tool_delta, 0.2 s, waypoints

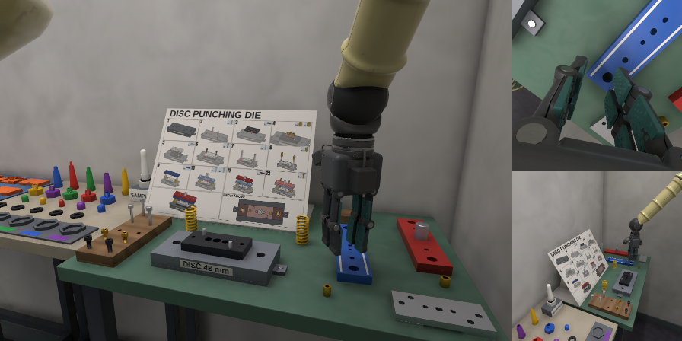R 149 241 490, -2 100 0, 98 2 21, 33. Base. Camera 1114, 0 24 97, 100 0 0

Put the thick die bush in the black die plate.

R479548505499499531500 B500500500
